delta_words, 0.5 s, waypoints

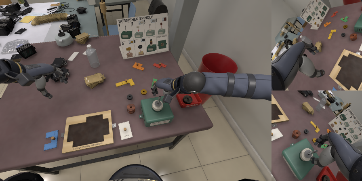R 118 516 345, 0 100 0, -61 0 79, 42, tips 14 19 124, 23 76 125, 6 76 125, -10 42 59, -22 40 54. L -309 390 305, 1 100 0, -32 0 -95, 64, tips 15 -7 125, 24 -86 126, 6 -86 125, -10 -40 66, -22 -39 60. Base. Head 2 53. Camera 712, 0 80 60, 100 0 0

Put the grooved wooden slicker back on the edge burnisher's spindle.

R left 60 up 24 away 12 ccw 3 open 14t501492500i500507500m500506500r500499506l501499506 L right 0 open 1t500500500i500499500m500499500r500500500l500499500 B500500500 E500499
